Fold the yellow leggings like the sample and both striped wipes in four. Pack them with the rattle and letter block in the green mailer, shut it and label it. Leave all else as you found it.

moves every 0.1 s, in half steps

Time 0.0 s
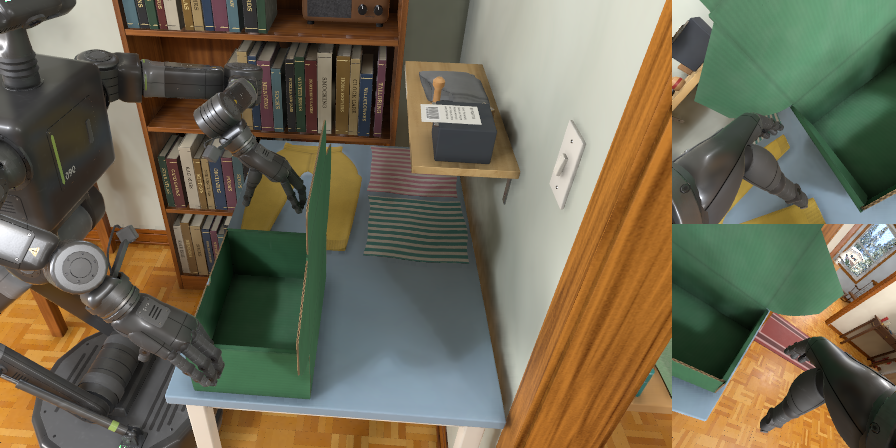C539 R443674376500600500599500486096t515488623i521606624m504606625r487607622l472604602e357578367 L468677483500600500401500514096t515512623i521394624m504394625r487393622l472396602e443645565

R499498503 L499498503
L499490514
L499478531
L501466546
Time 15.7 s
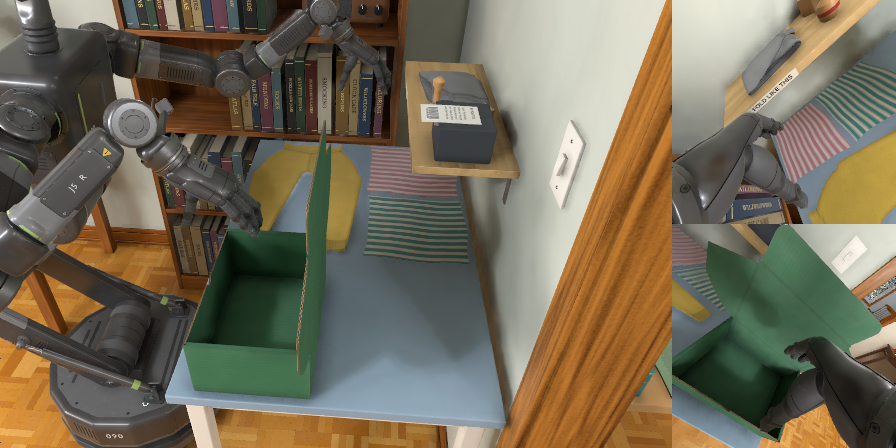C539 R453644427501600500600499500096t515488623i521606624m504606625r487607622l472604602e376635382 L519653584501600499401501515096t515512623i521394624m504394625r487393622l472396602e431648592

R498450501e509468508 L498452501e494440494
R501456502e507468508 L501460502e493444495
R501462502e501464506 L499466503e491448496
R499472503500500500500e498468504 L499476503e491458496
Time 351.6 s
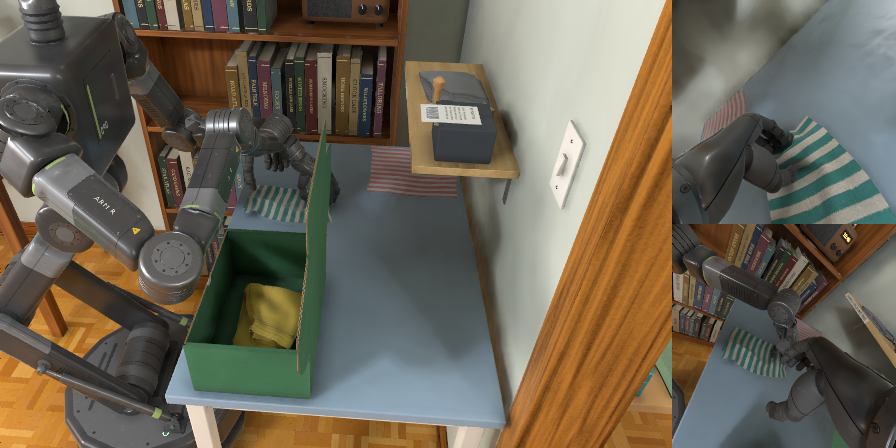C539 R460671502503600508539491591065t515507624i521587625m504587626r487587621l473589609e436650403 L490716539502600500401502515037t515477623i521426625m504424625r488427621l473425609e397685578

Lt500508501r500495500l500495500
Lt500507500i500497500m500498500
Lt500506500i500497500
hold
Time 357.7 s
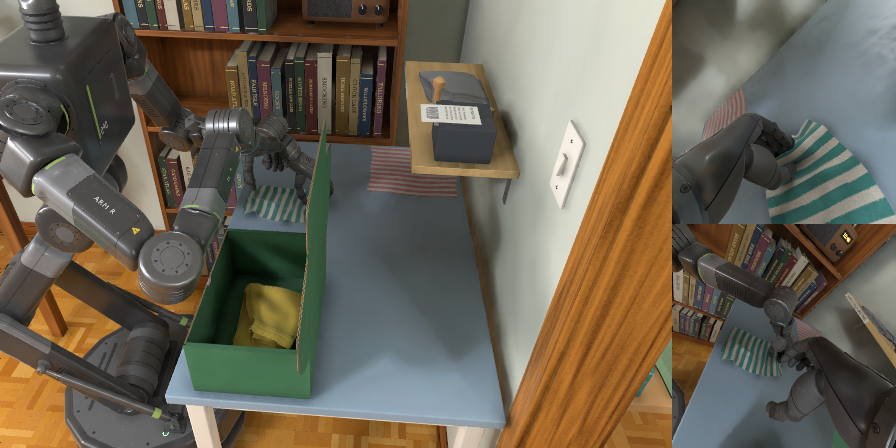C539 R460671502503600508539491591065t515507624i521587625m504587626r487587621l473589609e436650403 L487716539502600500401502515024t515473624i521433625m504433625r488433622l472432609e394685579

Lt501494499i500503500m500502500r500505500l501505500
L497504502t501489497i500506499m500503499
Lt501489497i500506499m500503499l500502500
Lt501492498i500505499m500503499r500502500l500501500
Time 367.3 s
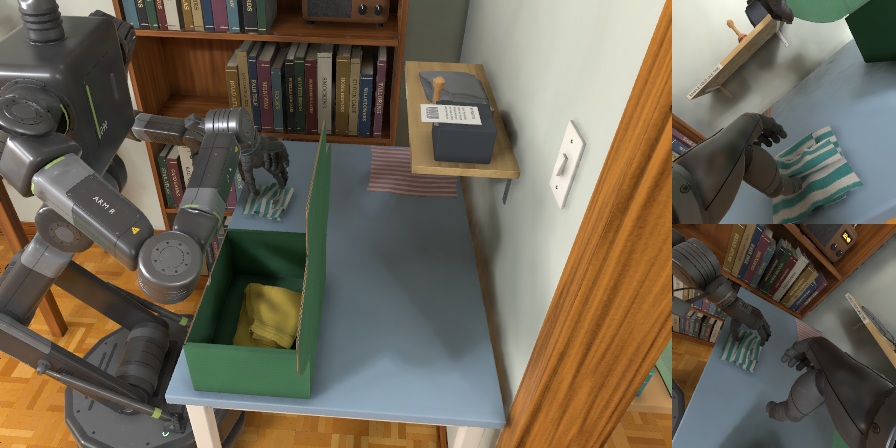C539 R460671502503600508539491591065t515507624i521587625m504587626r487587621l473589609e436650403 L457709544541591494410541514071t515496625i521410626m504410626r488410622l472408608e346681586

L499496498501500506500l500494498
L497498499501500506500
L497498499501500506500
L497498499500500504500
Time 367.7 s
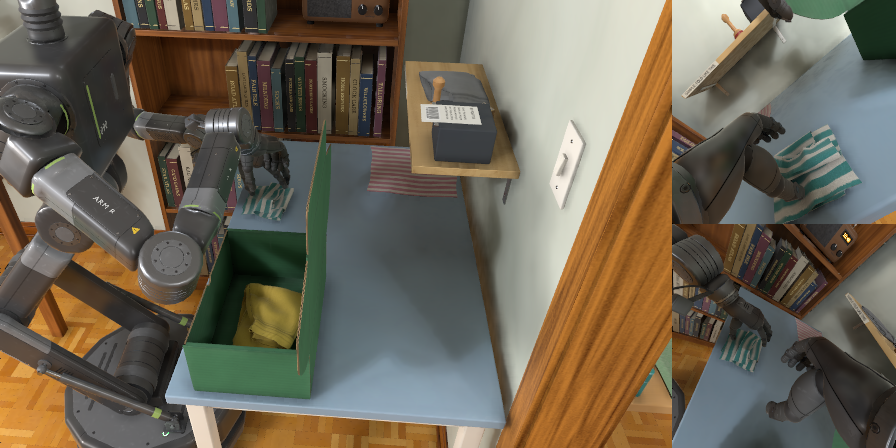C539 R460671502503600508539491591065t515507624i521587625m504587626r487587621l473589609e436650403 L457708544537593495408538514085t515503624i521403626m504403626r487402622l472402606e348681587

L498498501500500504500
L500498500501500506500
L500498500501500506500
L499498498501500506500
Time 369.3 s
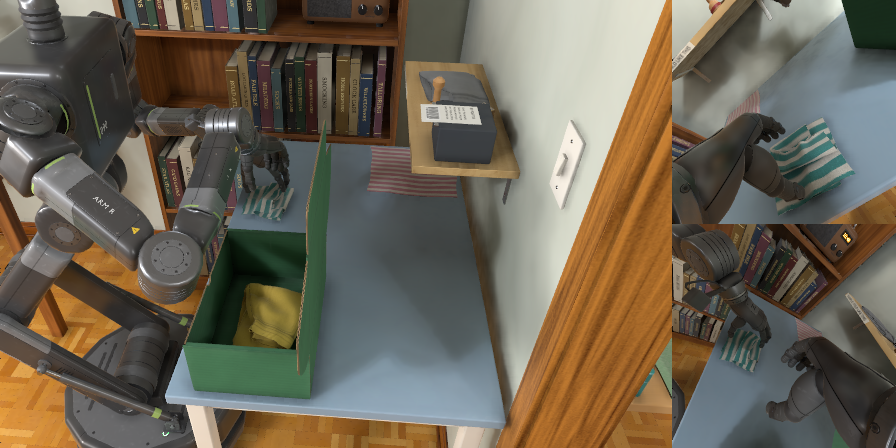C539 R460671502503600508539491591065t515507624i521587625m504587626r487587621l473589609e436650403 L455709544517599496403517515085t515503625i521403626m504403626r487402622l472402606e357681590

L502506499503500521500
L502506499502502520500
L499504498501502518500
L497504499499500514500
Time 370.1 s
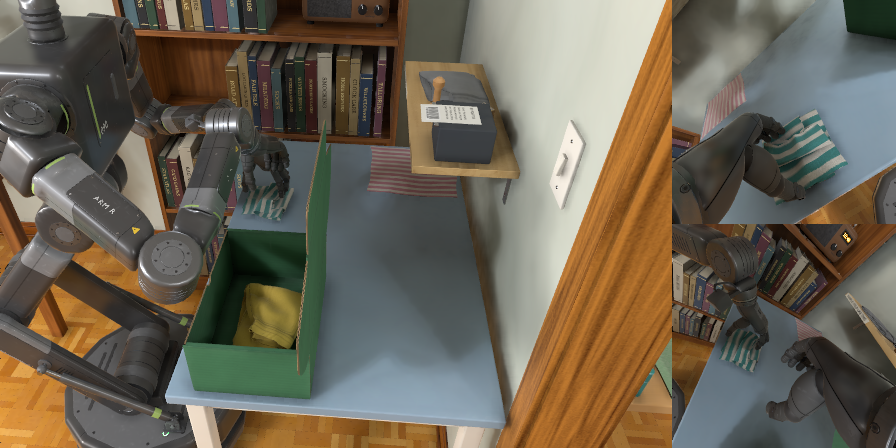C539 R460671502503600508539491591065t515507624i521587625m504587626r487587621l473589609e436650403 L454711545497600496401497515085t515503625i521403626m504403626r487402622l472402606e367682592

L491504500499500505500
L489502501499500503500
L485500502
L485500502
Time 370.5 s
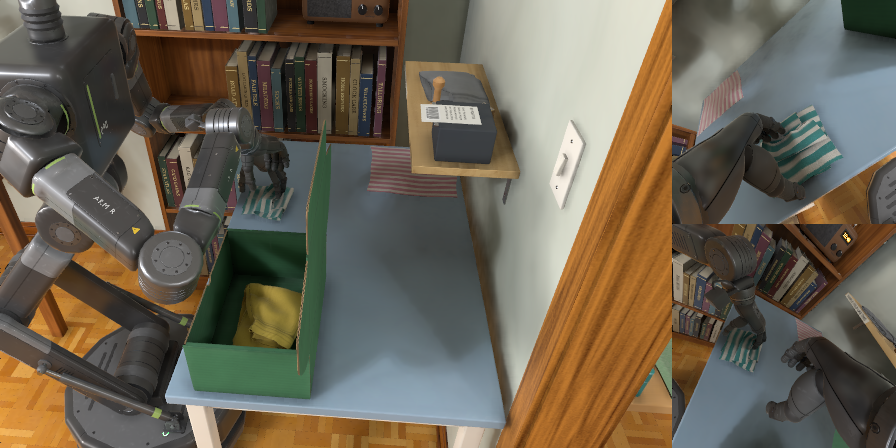C539 R460671502503600508539491591065t515507624i521587625m504587626r487587621l473589609e436650403 L451712545495600495401495515085t515503625i521403626m504403626r487402622l472402606e366682592

L485500502
L487500501
L485502502
L485502502t500498500i500502500m500502500r500502500
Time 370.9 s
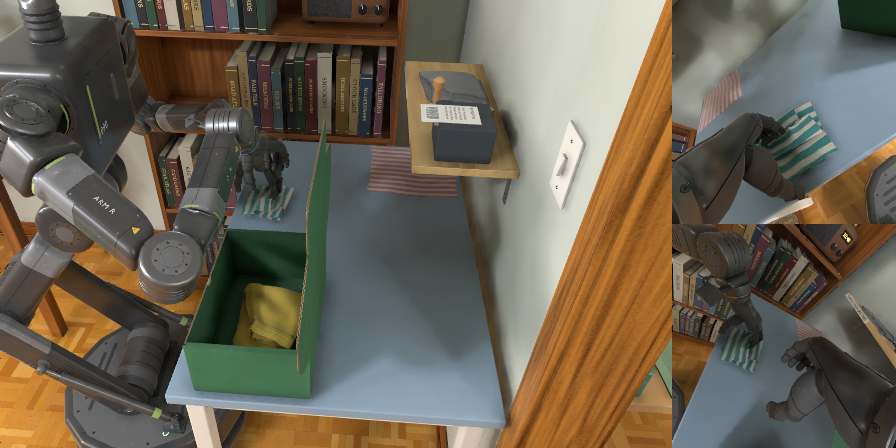C539 R460671502503600508539491591065t515507624i521587625m504587626r487587621l473589609e436650403 L448712545495600495401496515085t515503625i521403626m504403626r487402622l472402606e363681593

L485500502t500496500i500504500m500504500r500504500l500501501
L488498500t500496500i500504500m500504500
L489500501t500499500i500500499m500500499r500505500l500504502
L489500501t500494500i500502500m500501499r500505500l500506502
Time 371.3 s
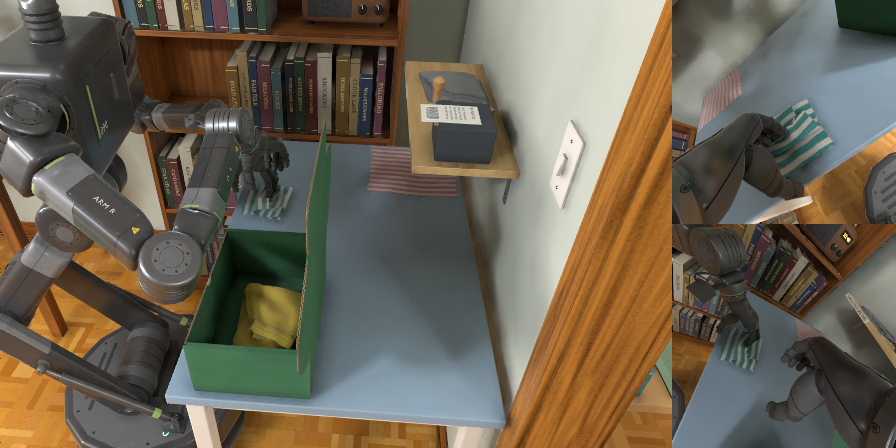C539 R460671502503600508539491591065t515507624i521587625m504587626r487587621l473589609e436650403 L446713546495600495401496515078t515499625i521407625m504406625r488408622l472406607e360680594

L489500501t500499500i500501500r500503500l500503501
L488498500t500494500i500504500m500503500r500504500l500504501
L488500500t500502500i500501500m500501501r500498500l500499500
L488500500
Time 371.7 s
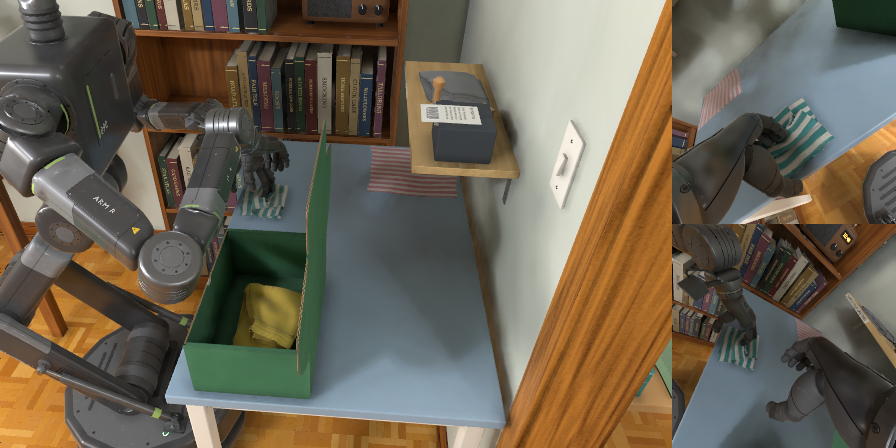C539 R460671502503600508539491591065t515507624i521587625m504587626r487587621l473589609e436650403 L444713546495600495401496515072t515495625i521409625m504408625r488411622l472409609e358679594

Li500499500
Lm500501500l500498499
hold
hold
L502496499l500498499
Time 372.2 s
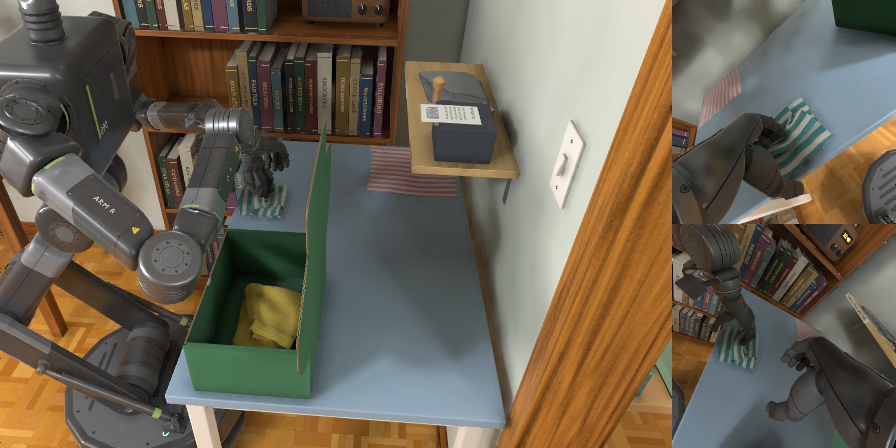C539 R460671502503600508539491591065t515507624i521587625m504587626r487587621l473589609e436650403 L443713546495600495401496515075t515498625i521408625m504408626r488408622l473409608e357679595

L502492499
L502488499
L503488498
L508490498
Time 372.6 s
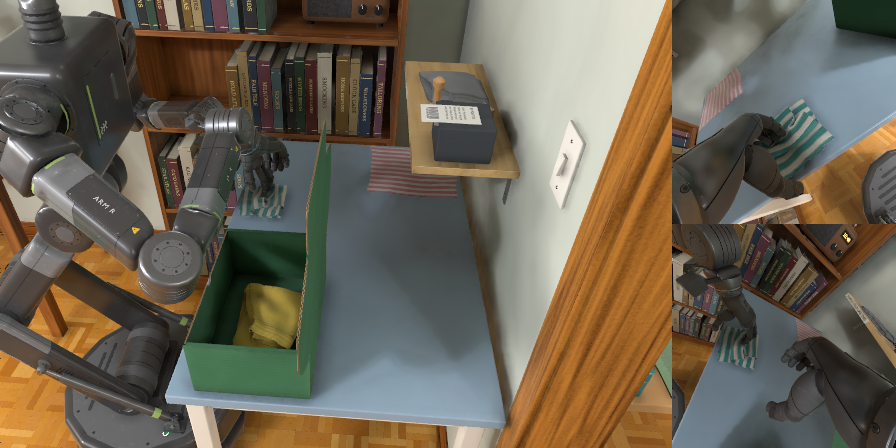C539 R460671502503600508539491591065t515507624i521587625m504587626r487587621l473589609e436650403 L443711546495600495401495515075t515498625i521408625m504408626r488408622l473410609e358679595

L512492498
L514494497
L517492497
L517492497
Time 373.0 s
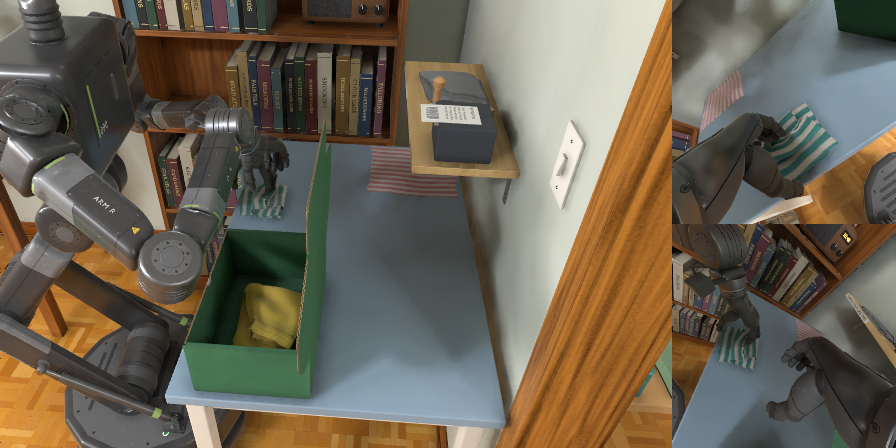C539 R460671502503600508539491591065t515507624i521587625m504587626r487587621l473589609e436650403 L446710546495600495401496515075t515498625i521408625m504408626r488408622l473410609e361680594

L514494497
L508496498
hold
hold
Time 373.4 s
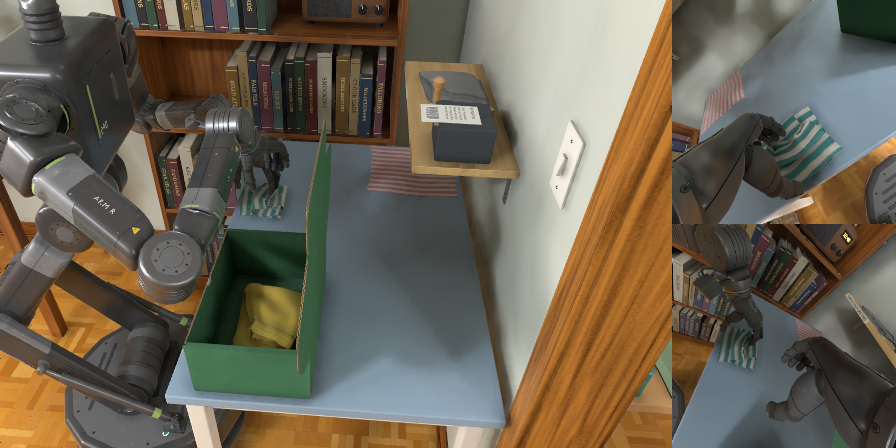C539 R460671502503600508539491591065t515507624i521587625m504587626r487587621l473589609e436650403 L448709545495600495401495515075t515498625i521408625m504408626r488408622l473410609e363681594

L510482501502502496500t500503500i500496500m500497500r500497500l499494498
L522466501504506495500t500507500i500492500m500492500r500492500l499493497
L530456504504508495500t500507500m500493500l499493497
L528458505504508495500l499494498
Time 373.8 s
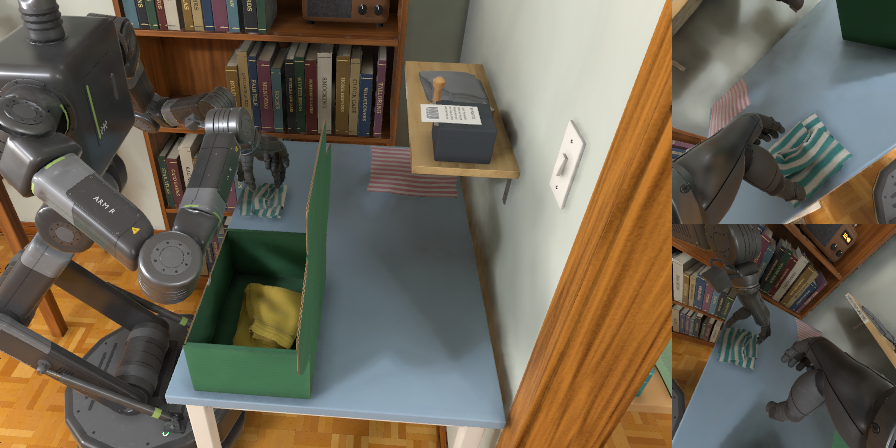C539 R460671502503600508539491591065t515507624i521587625m504587626r487587621l473589609e436650403 L452703546497600498402498519090t515505625i521401625m504401626r488400622l473405607e368680595

L526458506503508494500
L529460506505510493500t500503500i500497500m500496500r500497500l500495497
L544472512508516493500t500506499i500494499m500493500r500493500l500494497
L560486516508522493500l500496498
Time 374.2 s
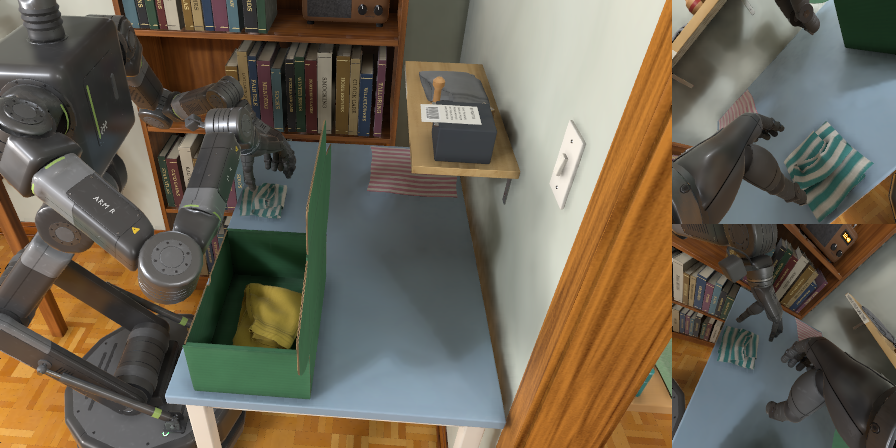C539 R460671502503600508539491591065t515507624i521587625m504587626r487587621l473589609e436650403 L458697548501600501403501526096t515509624i521397625m504397626r487396622l472398603e376679598

L570492522509524492500l500498499
R501500502500502500500t500503500i500497500m500497500r500497500l500497500 L571494524509524492500
R503508517498512501500t500504500i500498500m500499499 L570494522511524491500l500499500
R503516533497524502500t501509500i500496500m500498499r500497500e513510539 L570494522511526491500
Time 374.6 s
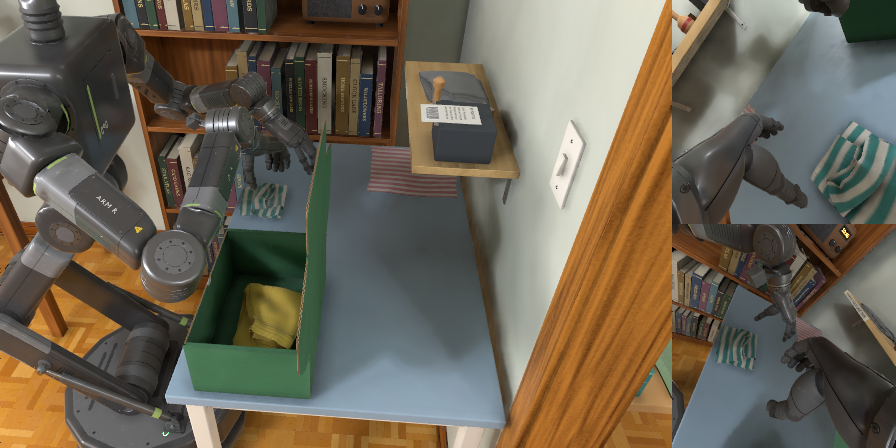C539 R460672504503600508544492589060t515510624i521585625m504585625r487585621l473586609e437651404 L474696553508599508410503544096t515512623i521394624m504394626r487393622l472396602e386674601

R505522541497530502500t500502500i500499500m500499500e515514551 L570494522511524491500
R506524543497532502500t500499500i500499500m500498500 L568494523509524492500
R506524543497532502500 L568494523509524492500
R504522544498532501500m500499500 L568492523511526491500
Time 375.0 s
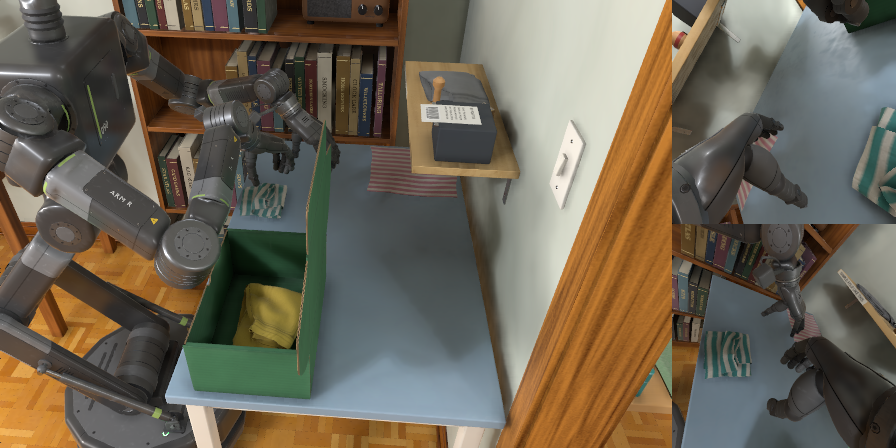C539 R462677513503600504563495578058t515511624i521583625m504583625r487584621l473586609e440654415 L488695558514598513419504559096t515512623i521394624m504394626r487393622l472397603e396670602

R503524542498532501500 L567492521510524490500
R505524541497530502500t500501500i500498500m500499500r500498500l500498500 L567494521510524490500
R506526538498528501500t500505500 L564502516508522491500
R504530535498528501500t500501500i500499500r500499500 L563510513508518491500
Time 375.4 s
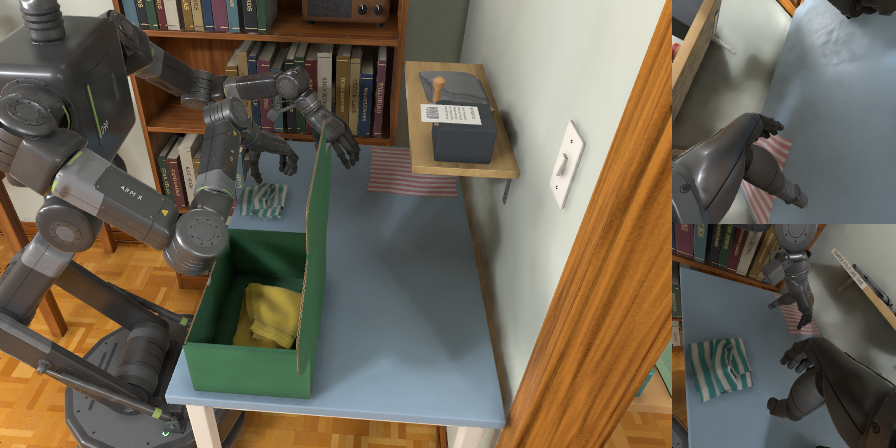C539 R463683522502600502577497563054t515513624i521582625m504583625r487582621l473584609e440658428 L502695563522596517430504571096t515512623i521394624m504394626r487393622l472397603e405666602

R504532532500526500500 L561516509507516489500
R504532532500526500500 L559516510507516489500
R504532532500526500500 L559516510507516489500
R503532533498526501500 L560516512507516489500
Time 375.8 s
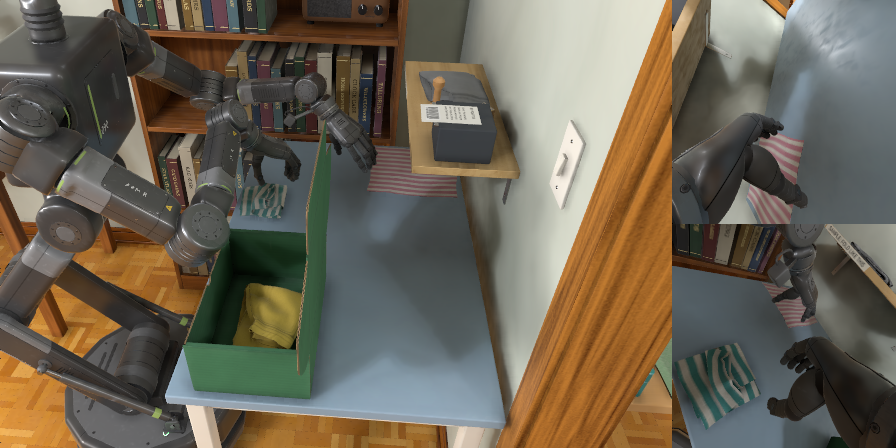C539 R464690528502600501587498548055t515512624i521582625m504583625r487582621l473584609e438662437 L515699565531593519438505579096t515512623i521394624m504394626r487393622l472397603e412665598

R504532532498526501500e492508551 L560516512507516489500
R504532532500526500500e497498548 L560516512509516488500
R504532532500526500500e505488545 L560516512509516488500
R504530532500526500500e508482546 L559514510507516489500
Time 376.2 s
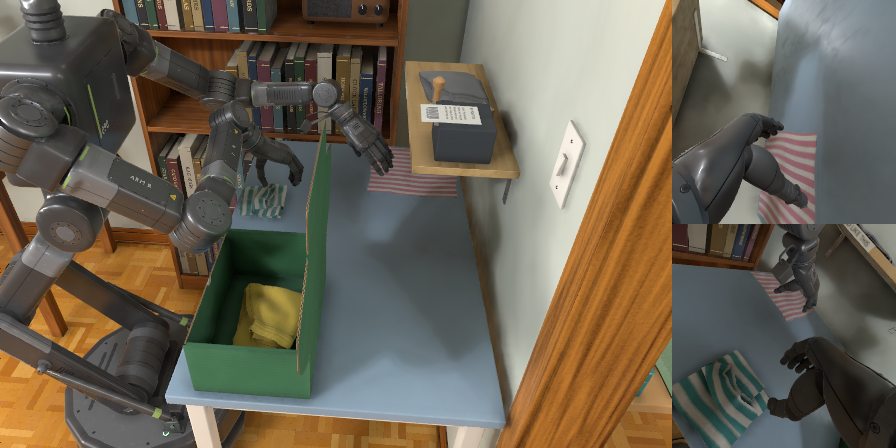C539 R465696535501600500595499532055t515512624i521582625m504583625r487582621l473584609e437662447 L527703568540590520448504585096t515512623i521394624m504394626r487393622l472397603e420663593

R503532533501526502500e505480550 L560516512507516489500
R505530534501526502500e504478551 L556514509507516489500
R505532534499526503500e500480556 L535508505
R503528530498524501500e492488555 L513500502502504496500
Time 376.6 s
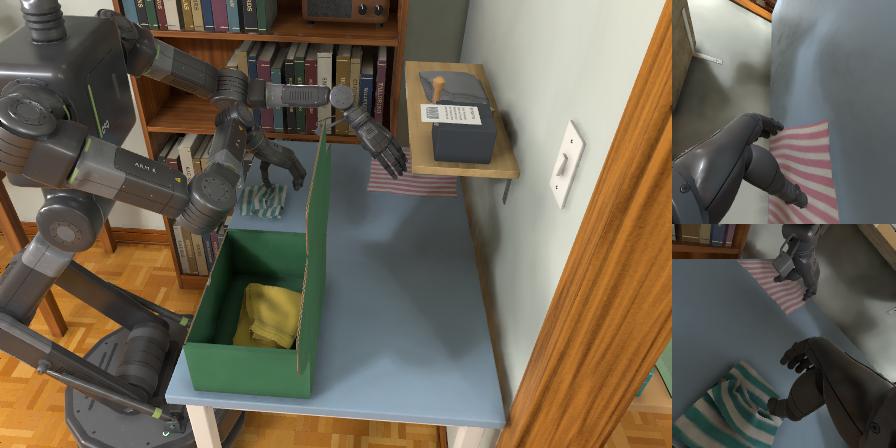C539 R467703542499600500599501515055t515512624i521582625m504583625r487582621l473584609e438658457 L537706570546587519455504589096t515512623i521394624m504394626r487393622l472397603e429659586

R501518518500516500500 L500496500
hold
R499498498
R499496498
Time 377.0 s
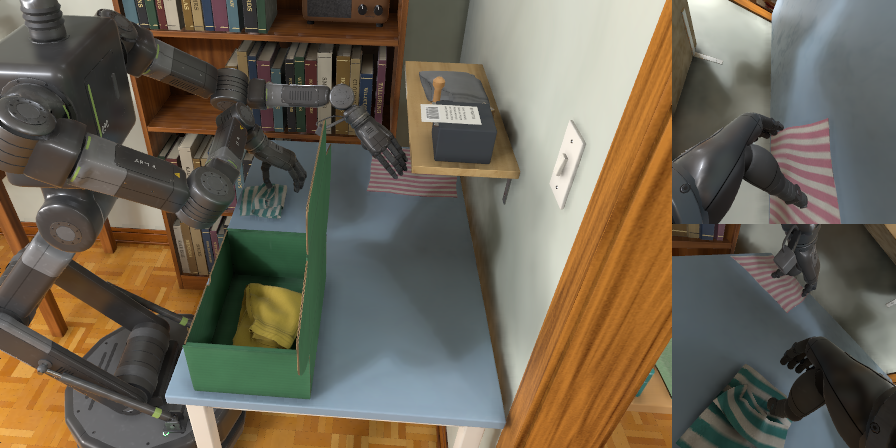C539 R467705544500600500600500510055t515512624i521582625m504583625r487582621l473584609e437658461 L537705570547586519456504589096t515512623i521394624m504394626r487393622l472397603e429659586

hold
hold
hold
L495494499
hold
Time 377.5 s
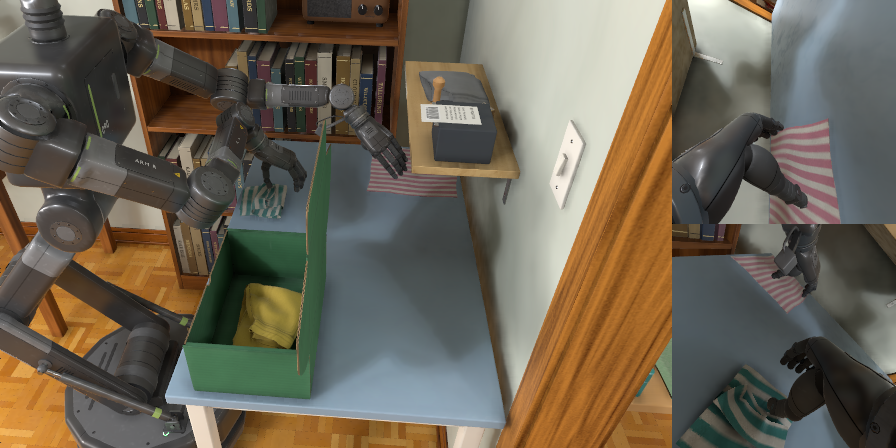C539 R467705544500600500600500510055t515512624i521582625m504583625r487582621l473584609e437658461 L537705570547586519455504589096t515512623i521394624m504394626r487393622l472397603e429659586

hold
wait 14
R497504499500502500500t500505500i500495500m500495500r500495500l500494500
R497510499499506503500
R498514501499508505500t500505500i500495500m500495500r500495500l500495500
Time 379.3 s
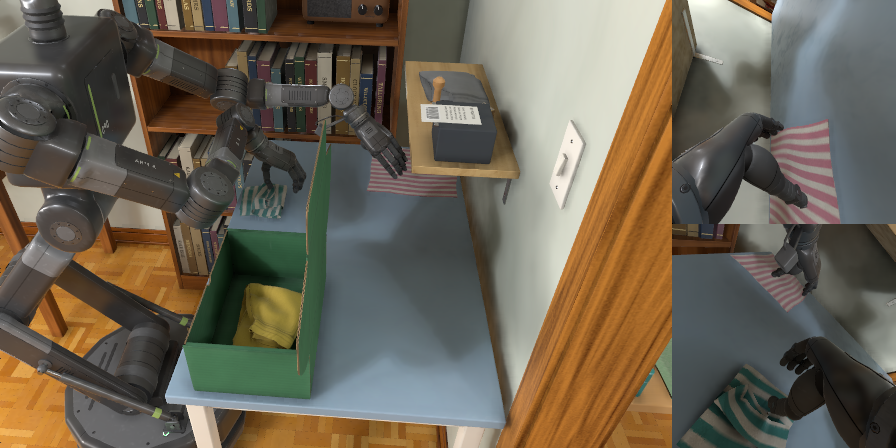C539 R467706544499600500600501508048t515515624i521578625m504579625r487579622l473579609e436659462 L536705570547586519455504589096t515512623i521394624m504394626r487393622l472397603e429659586

R498514501500508504500t500504500i500496500m500496500r500496500l500497500
R498514501500508504500t500501500i500499500m500500501
R497514499500508504500t500505500i500497500m500499500r500498500
R497512499501508506500t500499500i500499500
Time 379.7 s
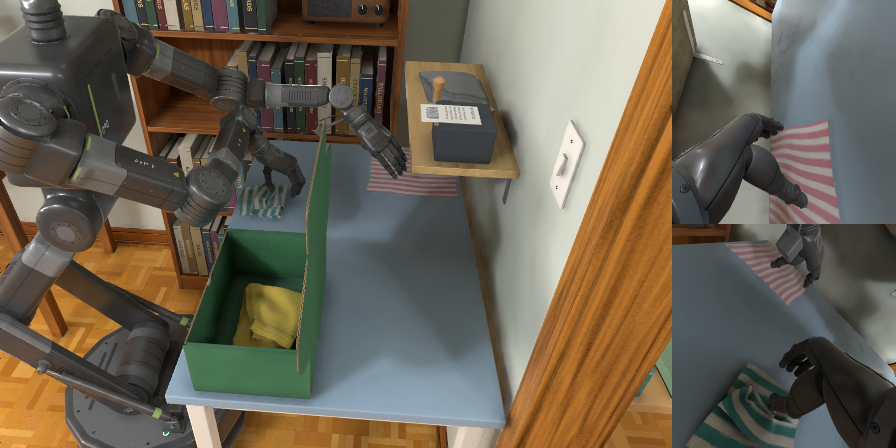C539 R467709544495600500600505503042t515519624i521575625m504577625r488575622l472577609e435660464 L536705570547586519455504589096t515512623i521394624m504394626r487393622l472397603e429659586

R497512499500506504500t500504500i500497500m500498500
R498510501499504503500t500500501i501500500m500498500
R499508498t500504500i500498500m500499500
R499506498t500499500i500501500m500499500
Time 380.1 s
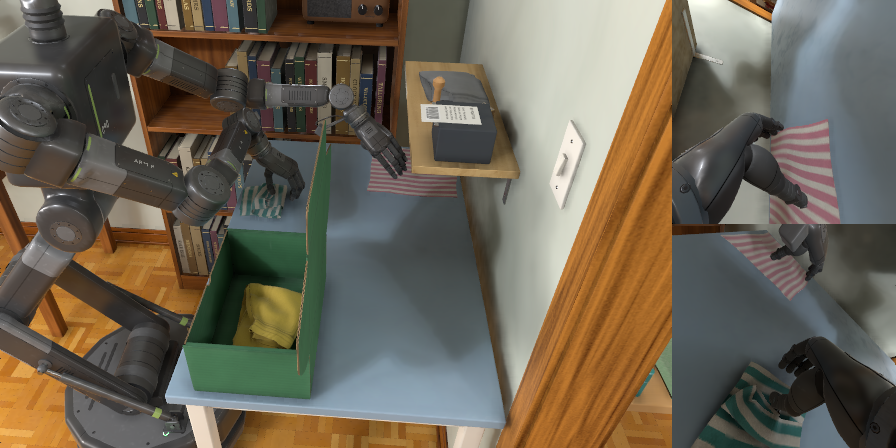C539 R466712545493600500600507500038t515521625i521573625m504574625r488575622l472577609e433660466 L536705570547586519455504589096t515512623i521394624m504394626r487393622l472397603e429659586

R499504498
R499502498
hold
hold
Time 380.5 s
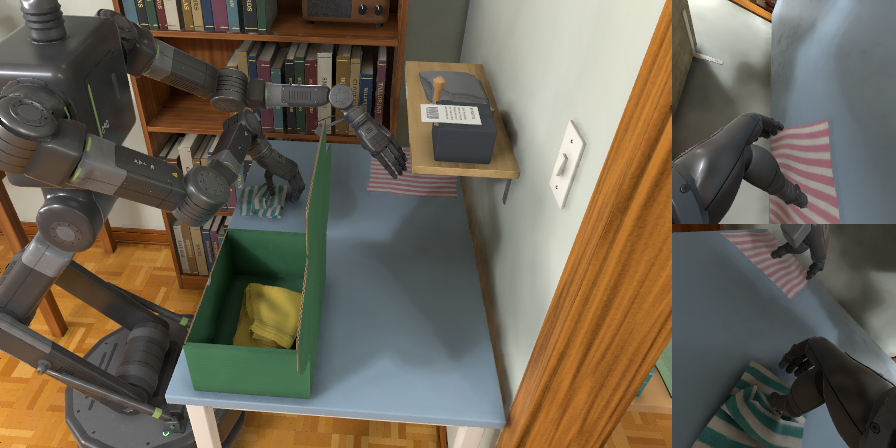C539 R466713545493600500600507500039t515520624i521574625m504574625r488575622l472577609e433660466 L536705570547586519455504589096t515512623i521394624m504394626r487393622l472397603e429659586

hold
R497502499
R497506499
R497508499
R498508497
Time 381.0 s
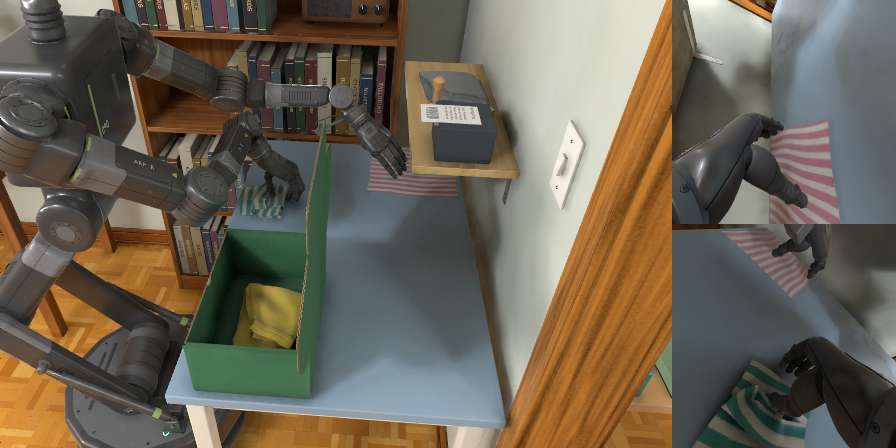C539 R466714545493600500600507500039t515520624i521574625m504574625r488575622l472577609e433661466 L536705570547586519455504589096t515512623i521394624m504394626r487393622l472397603e429659586

R498508497
R498508497
hold
hold
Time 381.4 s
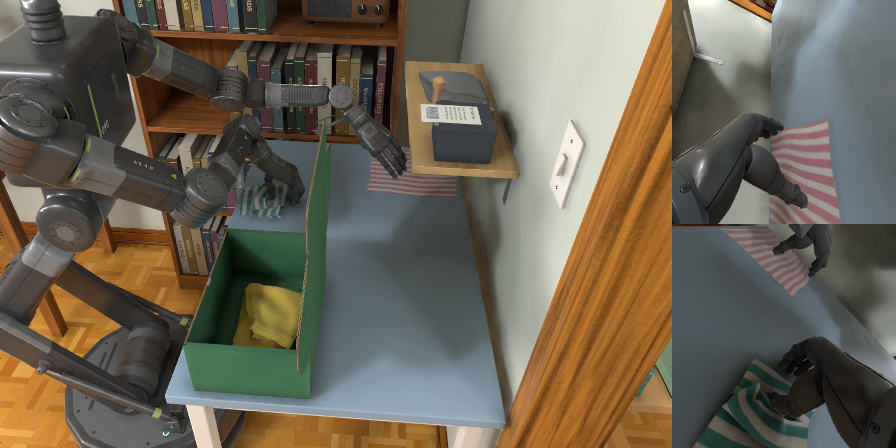C539 R466716545493600500600507500039t515520624i521574625m504574625r488575622l472577609e432662466 L536705570547586519455504589096t515512623i521394624m504394626r487393622l472397603e429659586

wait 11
R499500498t500501500i501499500m500499500r500499500l500499500
R502500499t500503500i500499500r500494500l500494500
Rt501508499i500496500m500498500
R502500499t501510498i500496499m500498499r500495500l500495500
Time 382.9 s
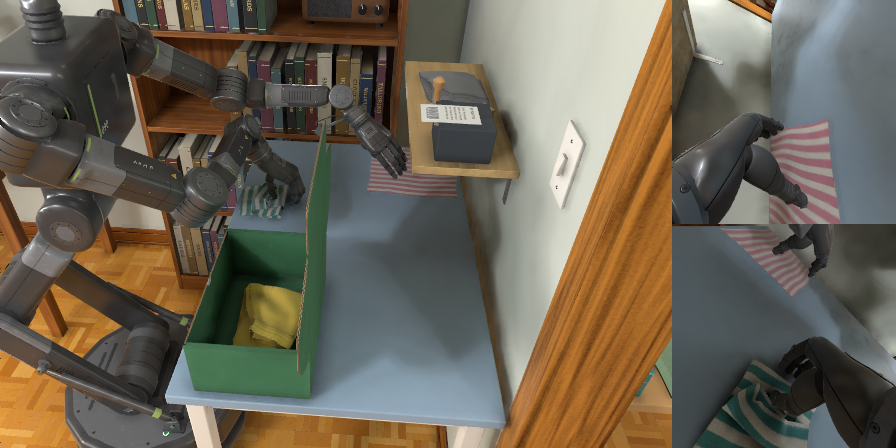C539 R467716545493600500600507499032t516525624i521572625m504572625r488569622l472571609e432661466 L536705570547586519455504589096t515512623i521394624m504394626r487393622l472397603e429659586

Rt501513497i500493499m500496499r500497500l500497500
R502500499t500507499i500495500r500498500
Rt500506499i500495500m500497500r500498500l500498500
R501498497t500502500m500497500r500497500l500497500
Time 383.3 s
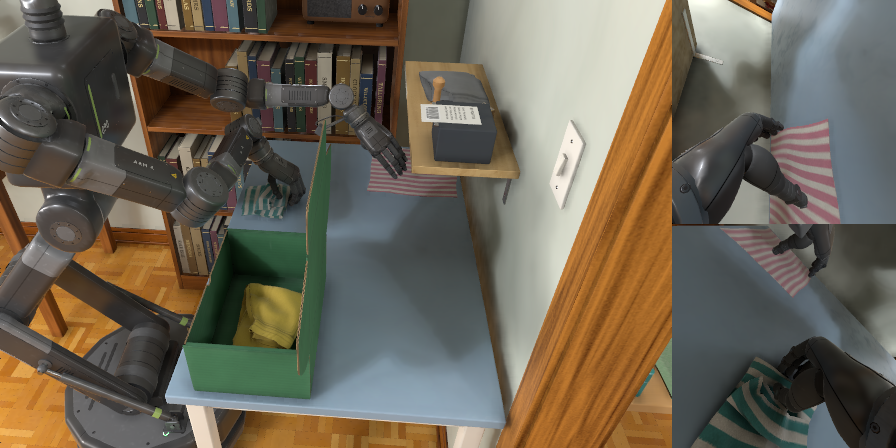C539 R467716545493600500600507500018t516534622i521566625m504569624r488567622l472569609e432661466 L536705570547586519455504589096t515512623i521394624m504394626r487393622l472397603e429659586

Rt500505499i500496499m500496500r500497500l500496500
R502498499t500506499i500496499m500496500r500497500
R502498499i500496499r500497500l500497500
R502498499t500505499i500497500m500497500r500497500l500497500
